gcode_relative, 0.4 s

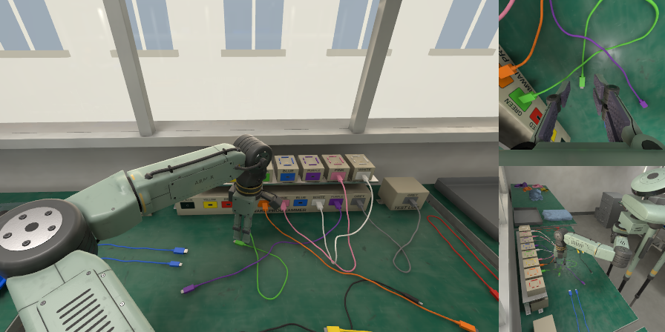R 675 144 72, 1 7 -100, -100 8 0, 40. Base. Camera 243 22 567, 82 21 -54, 25 -97 0

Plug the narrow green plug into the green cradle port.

G91 G1 X-0.2 Y3.7 Z-22.6 A0.0 B0.0 C-0.9 S23.2
